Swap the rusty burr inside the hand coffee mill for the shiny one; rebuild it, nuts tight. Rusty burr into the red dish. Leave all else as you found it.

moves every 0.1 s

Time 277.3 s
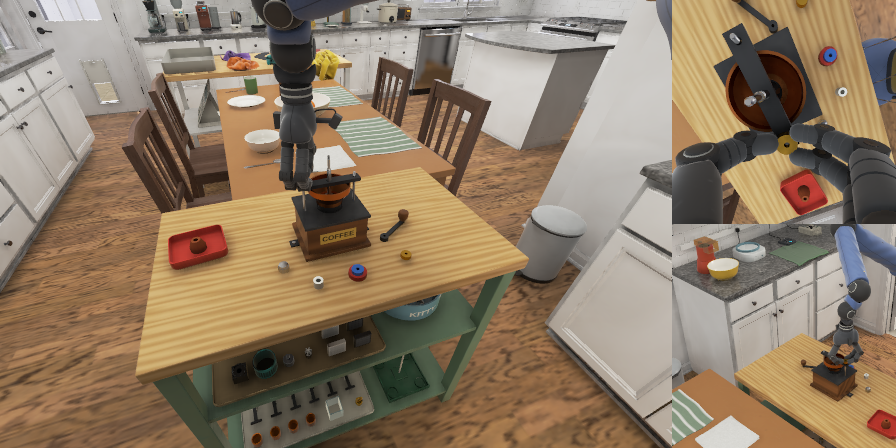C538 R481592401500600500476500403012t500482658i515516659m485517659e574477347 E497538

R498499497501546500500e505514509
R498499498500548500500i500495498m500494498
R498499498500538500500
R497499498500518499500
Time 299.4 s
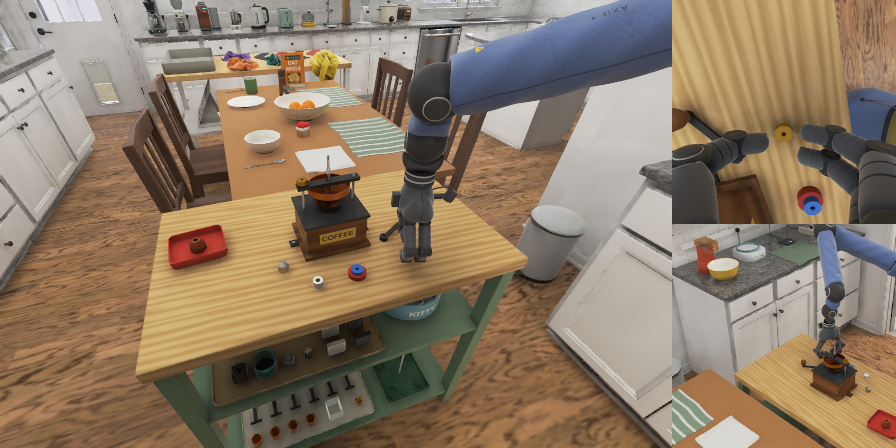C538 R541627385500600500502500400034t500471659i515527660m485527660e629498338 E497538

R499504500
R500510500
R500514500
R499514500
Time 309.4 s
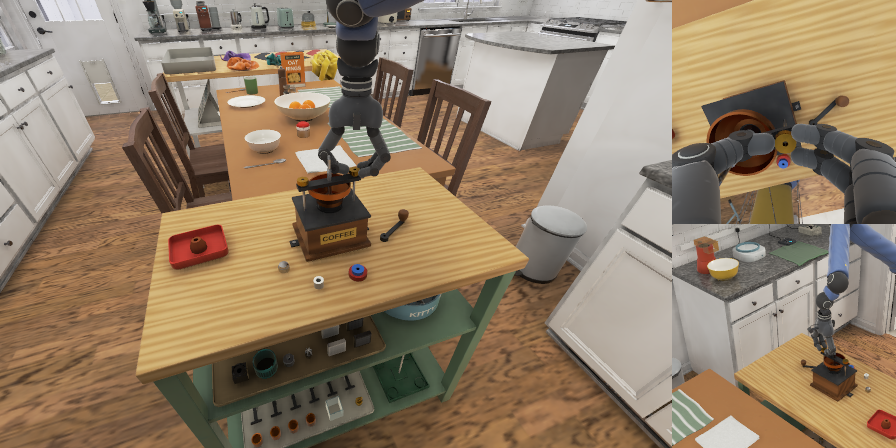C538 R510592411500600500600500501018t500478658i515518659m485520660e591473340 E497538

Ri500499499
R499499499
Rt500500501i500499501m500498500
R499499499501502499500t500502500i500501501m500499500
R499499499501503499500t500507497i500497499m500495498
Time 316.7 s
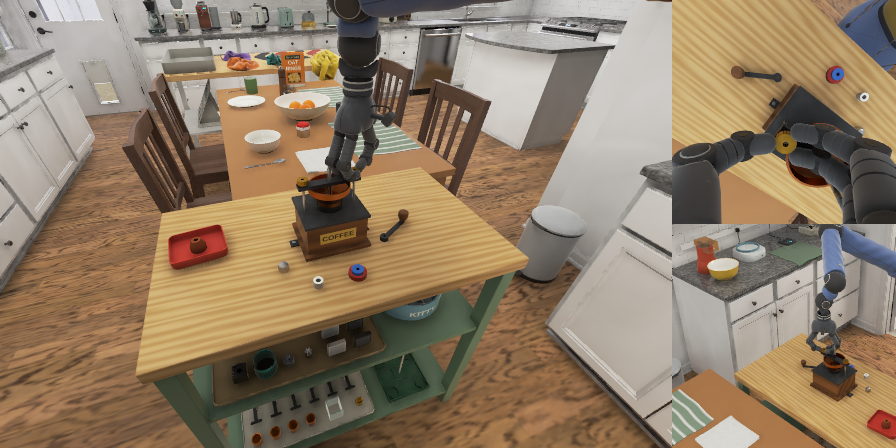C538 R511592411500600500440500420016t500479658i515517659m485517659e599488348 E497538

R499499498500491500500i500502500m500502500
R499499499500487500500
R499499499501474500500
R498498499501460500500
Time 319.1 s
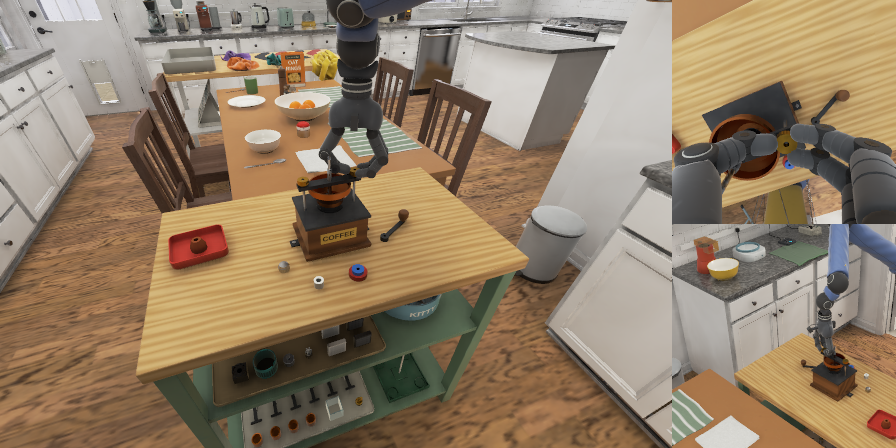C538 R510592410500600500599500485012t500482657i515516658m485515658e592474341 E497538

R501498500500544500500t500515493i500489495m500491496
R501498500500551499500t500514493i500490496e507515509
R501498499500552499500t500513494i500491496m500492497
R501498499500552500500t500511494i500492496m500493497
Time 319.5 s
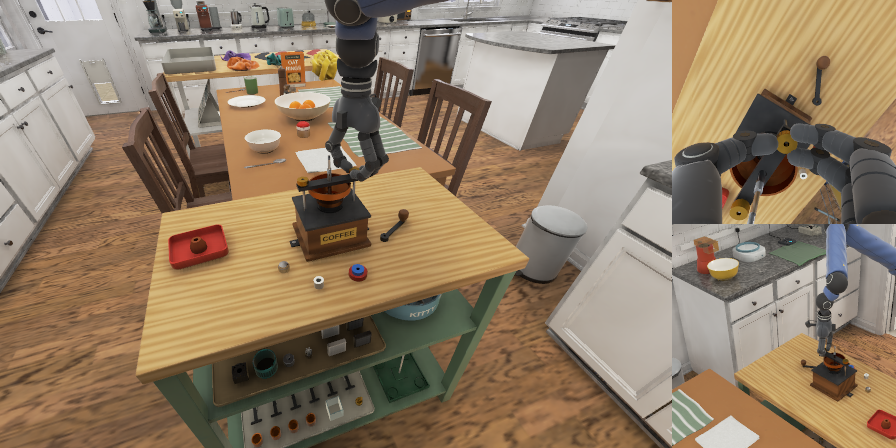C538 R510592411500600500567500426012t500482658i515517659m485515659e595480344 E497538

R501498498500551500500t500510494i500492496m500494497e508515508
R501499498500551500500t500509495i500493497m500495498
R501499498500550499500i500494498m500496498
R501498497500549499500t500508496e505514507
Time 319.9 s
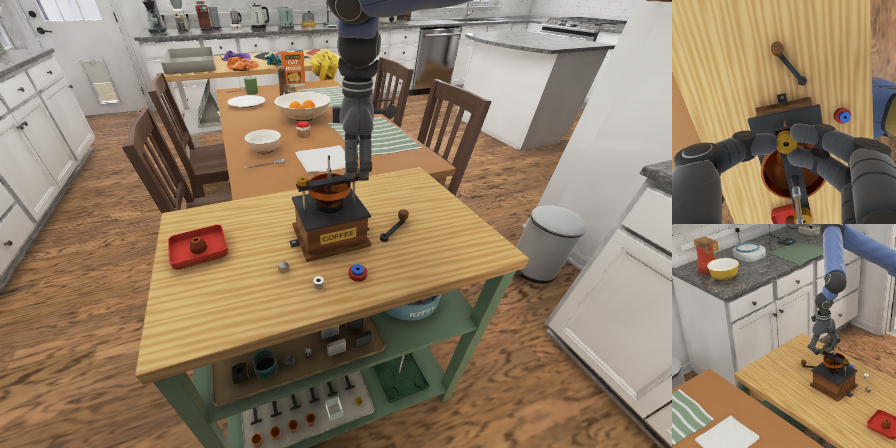C538 R510592411500600500498500400012t500481658i515516659m485515659e598486347 E497538

R500499497500549499500
R500499497501548500500i500495497
R500499497501533500500e504509504
R499499497500514500500
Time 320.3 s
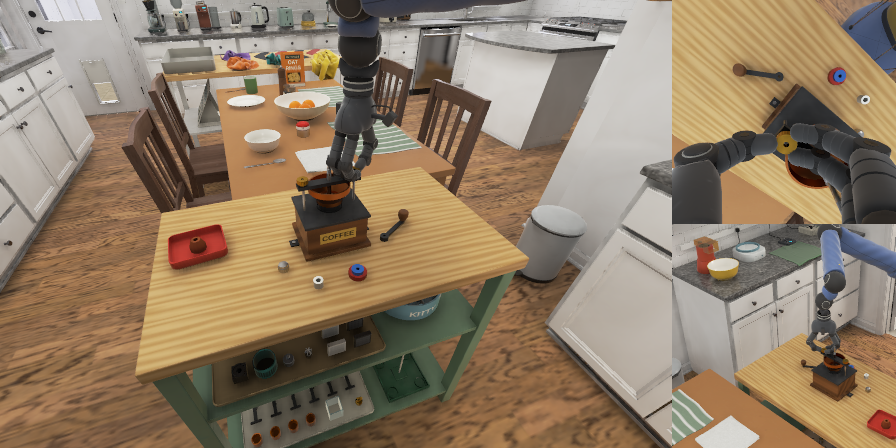C538 R511592411500600500440500420013t500481658i515516659m485516659e600490349 E497538

hold
hold
R499498497500499500500m500496498e498497500
R499498497500497500500t500503498i500498499m500498499e497494498
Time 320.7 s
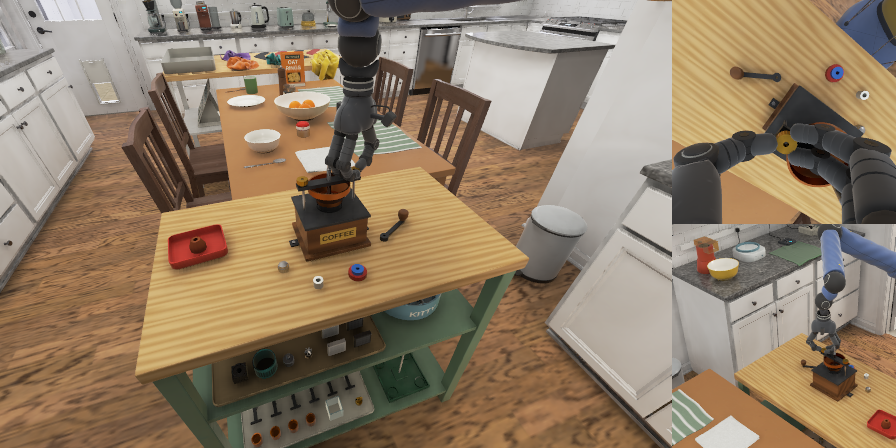C538 R511592411500600499438499422013t500481658i515516659m485516659e599489349 E497538

R499499497501495500500t500499500i500501500m500501500e497495498
R499499498501494500500t500498500i500502500m500502500
R499498498500491500500t500498500i500502500m500503500
R499499498500485500500
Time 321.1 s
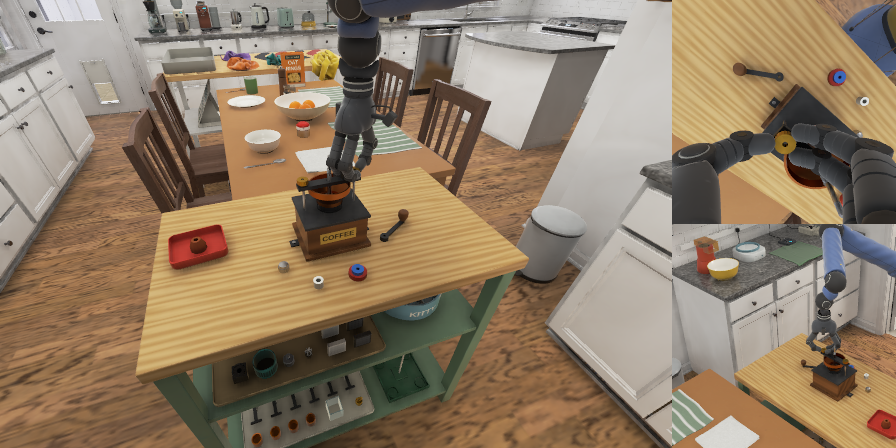C538 R511592411500600500446500416017t500478658i515518659m485518659e599487348 E497538

R499499499500471500500i500501500
R499499500500458500500
R498498499500452500500e493488495
R498498499500450500500
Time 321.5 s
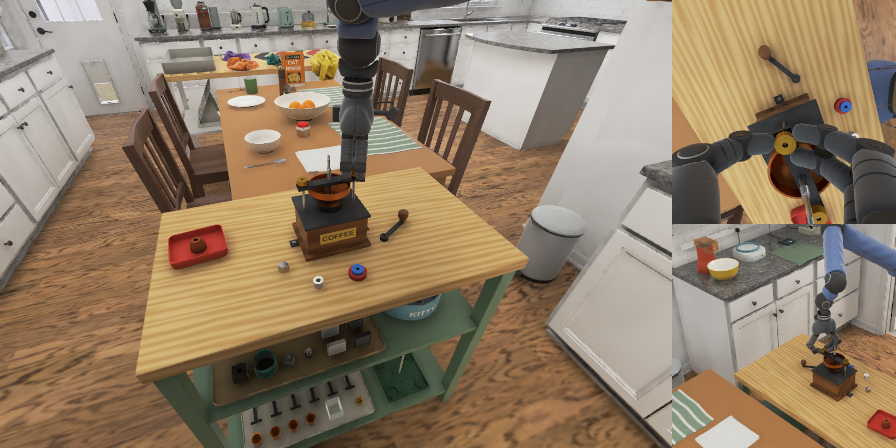C538 R510592411500600500498500400019t500477658i515519659m485519659e597484346 E497538

R498498499500449500500
R498499499500449500500e493488493
R499499498500449501500
R499498498500450501500t500501500m500501500e493487492
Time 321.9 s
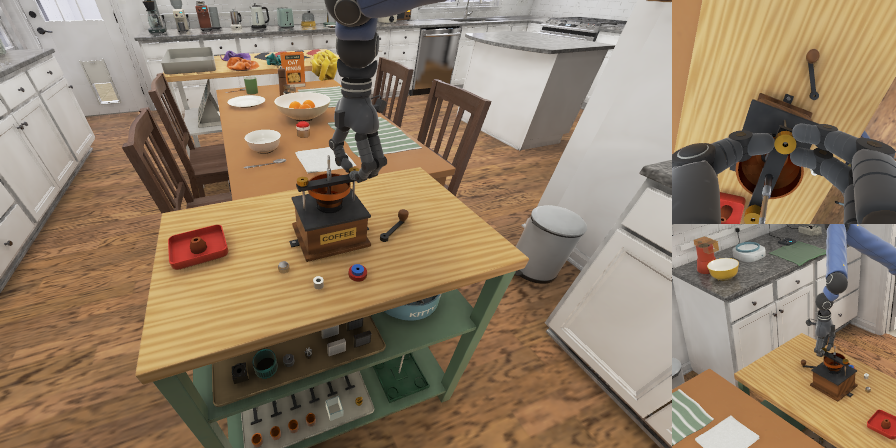C538 R510592411500600500567500426019t500477658i515519659m485519659e593478343 E497538

R499498498500449500500i500501500
R498498498501449500500
R499499499500452501500
R500498499500469500500
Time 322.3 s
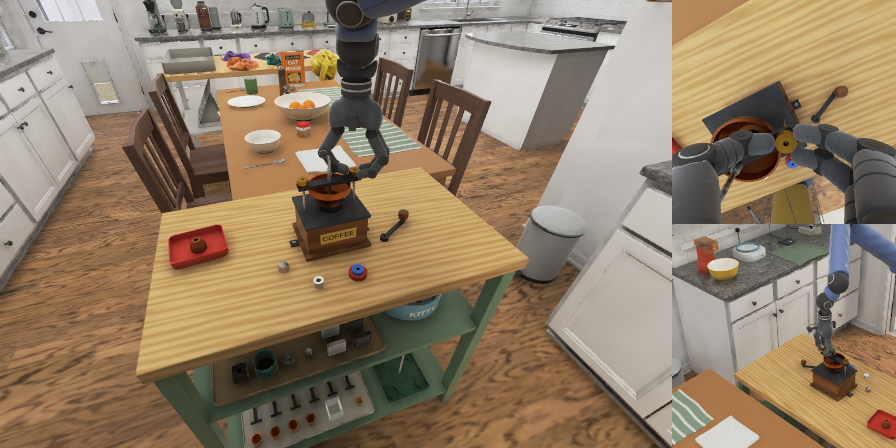C538 R510592411500600500600500491019t500478658i515520659m485520659e590472339 E497538

R500498499500488500500
hold
R499499499
hold
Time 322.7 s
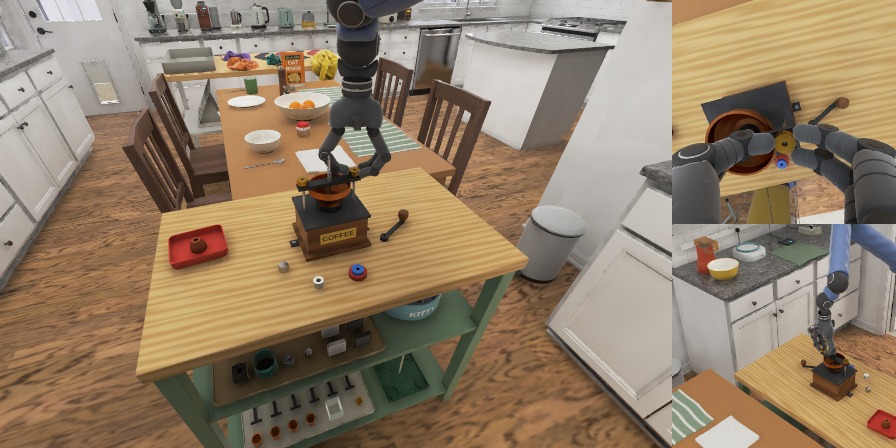C538 R510592411500600500600500502019t500478658i515520659m485520659e589471339 E497538

hold
R499499499500501500500m500501501
R499499499500503500500t500505498i500497499m500497499e503507505
R499499499501505500500t500511495i500492497m500493497e504508505
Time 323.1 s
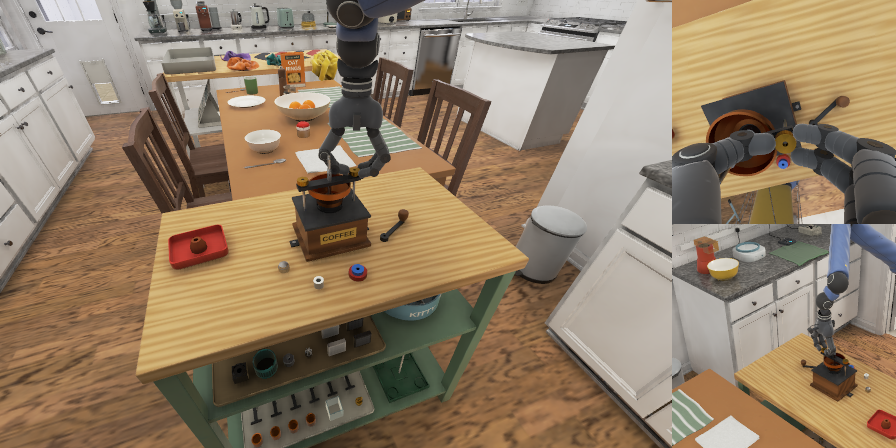C538 R510592411500600500600500499016t500480658i515519659m485519659e590472339 E497538

R499499499501506500500t500516491i500488494m500488494
R500498499500510500500t500515491i500488494m500489494
R501498499500516500500t500516491i500488494m500489495
R501498500500530500500t500515492
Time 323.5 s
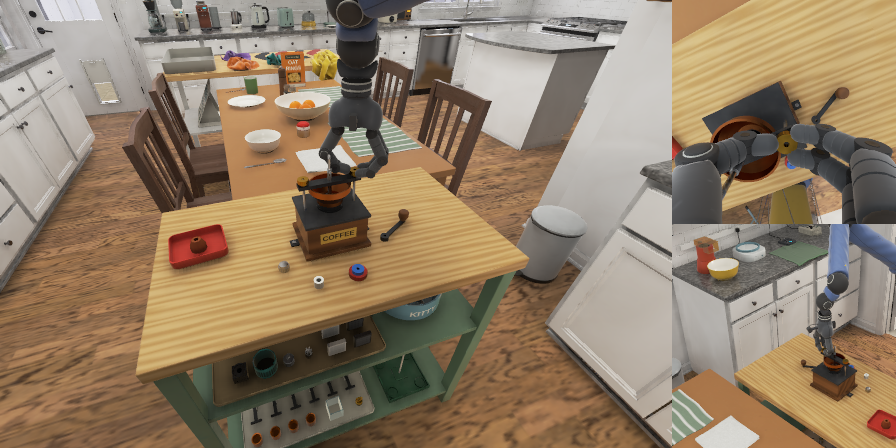C538 R510592411500600500598500479011t500482657i515517658m485515658e591474340 E497538

R501497500500543500500i500489495m500491496
R501498499500550500500t500514492m500491496e507515510
R501498499500552499500t500513493i500490496m500492497
R501498499500552499500t500512493i500491496m500493497
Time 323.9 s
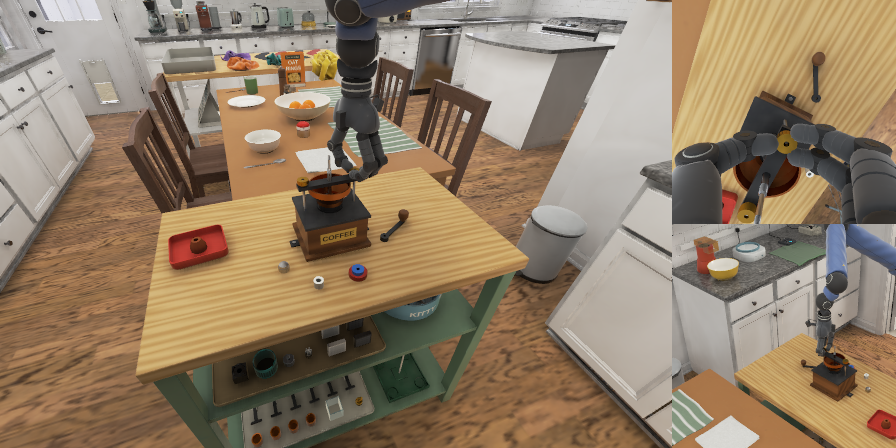C538 R510592411500600500560500420011t500482658i515517659m485515658e594479344 E497538

R501498498500552500500t500511494i500491496
R501498498501551500500t500510495i500492497m500494498e508515508
R501499498501550499500i500493497m500495498
R500498497500550499500t500509495
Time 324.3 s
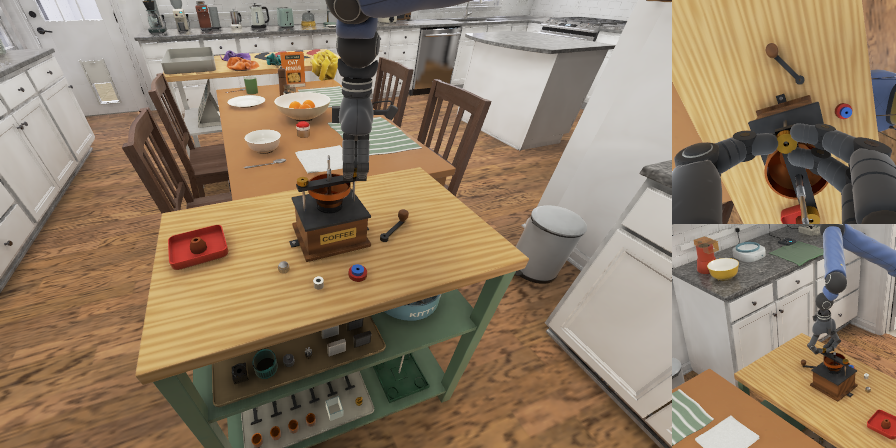C538 R510592411500600500489500401012t500482658i515517659m485516659e597485347 E497538

R500499497500549500500e506514507
R500499497500548500500t500509495i500494497m500496498
R500499497500533500500
R499499497500514500500
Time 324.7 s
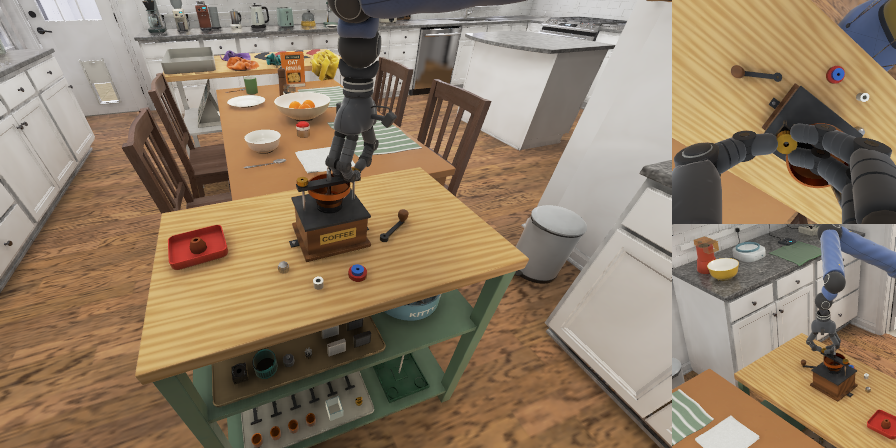C538 R511592411500600500440500420012t500481658i515517659m485516659e600490349 E497538

hold
Rm500495498
Rt500508496i500495497m500496498
R499498497501499500500t500503498i500498499m500498499e497496498
R499498497501497500500t500499500i500501500m500501500e496492496
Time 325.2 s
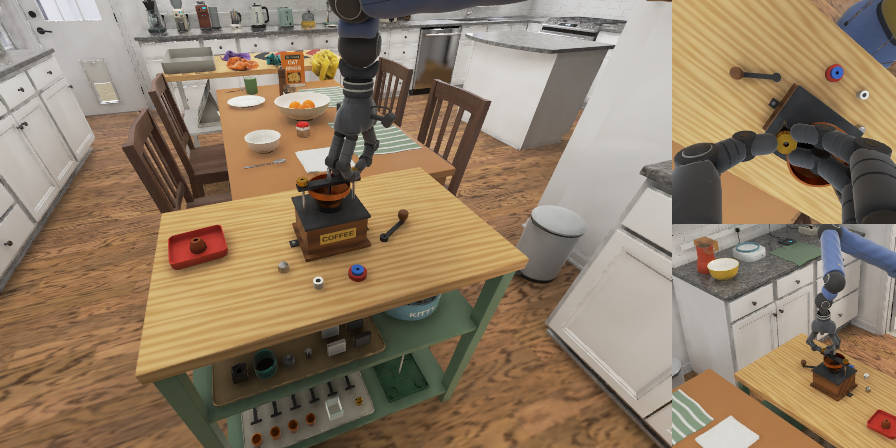C538 R511592411500600500438500422013t500481658i515517659m485516659e599489348 E497538

R499499497500496500500t500498500i500502500m500502500e496494498
R499499498500495500500t500498500i500502500m500503500e498499500
R499499499500491500500
R499499499501486500500i500501500
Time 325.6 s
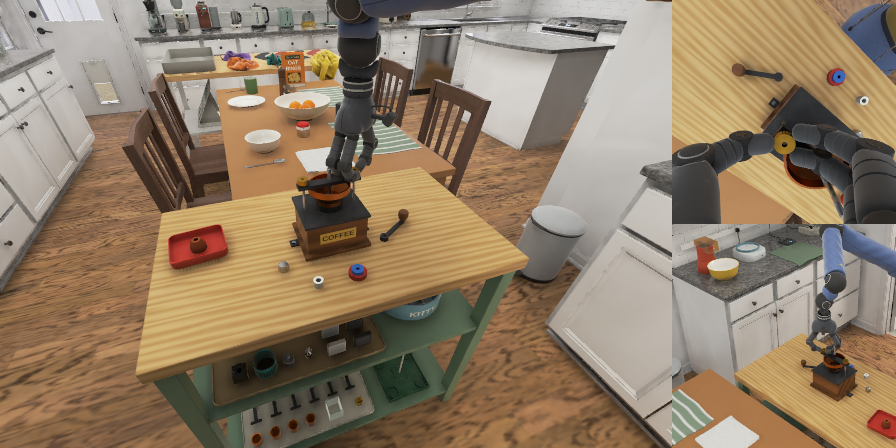C538 R511592411500600500445499417018t500478658i515519659m485518659e598487348 E497538

R499498499501474500500
R499498499500461500500t500501500
R498498499500453500500t500501499e492488495
R498499499500450500500
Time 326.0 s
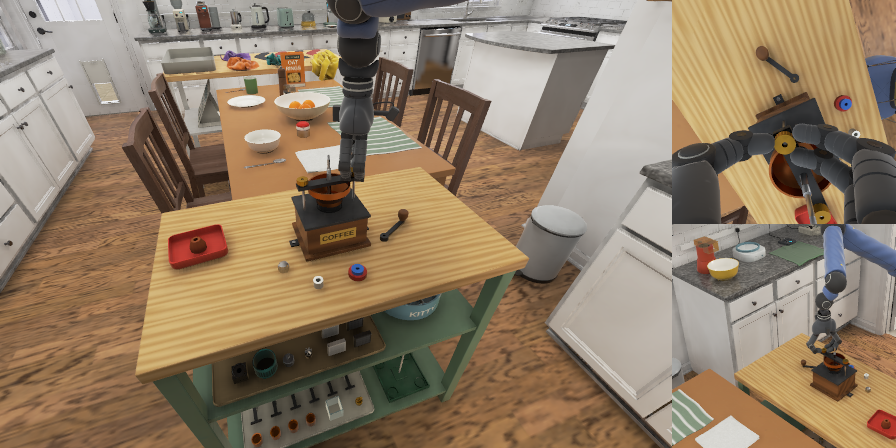C538 R510592411500600500494500400019t500478658i515519659m485519659e597483346 E497538

R498498499500449500500
R499499499500449500500e492488494
R499499499500449500500t500501500
R499498498500449500500
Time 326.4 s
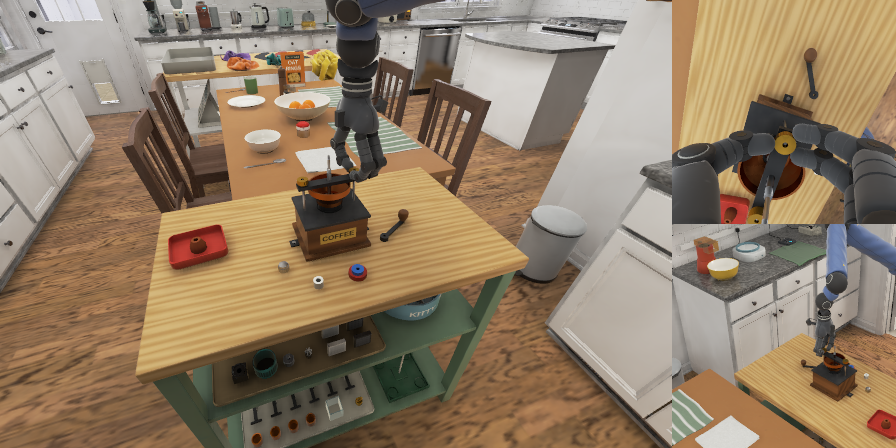C538 R510592411500600500557500417018t500478657i515519659m485519659e593477343 E497538

R498498498500449500500e491487493
R499498498500449501500
R499498498500450501500
R500499499500465500500
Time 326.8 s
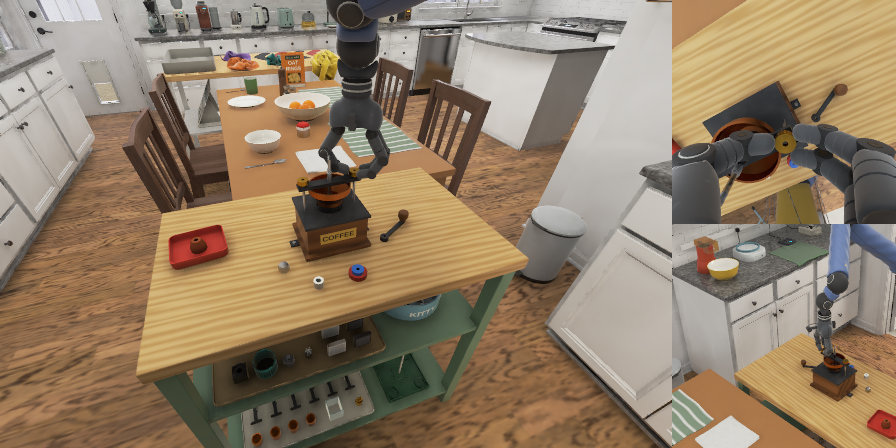C538 R510592411500600500599500488018t500478658i515519659m485519659e589471339 E497538

R499499499500485500500e495496498
hold
hold
R499498499501502500500t500500501i500499501m500500501e503506504
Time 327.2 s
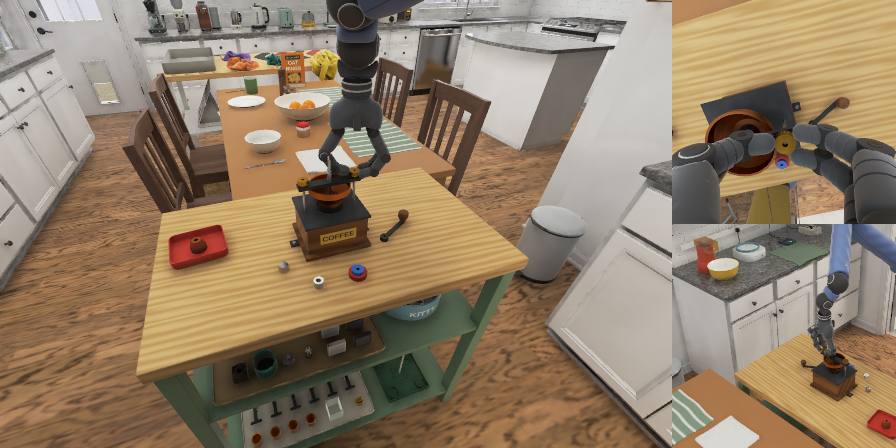C538 R510592411500600500600500502018t500478658i515519659m485519659e588470338 E497538

R499498499501503500500t500502500i500500501e505509506
R499499499500504500500t500507497i500496498m500496498e504509506
R499499499500506500500t500514493i500490495m500490495
R499499499500510500500t500517490i500487493m500487493
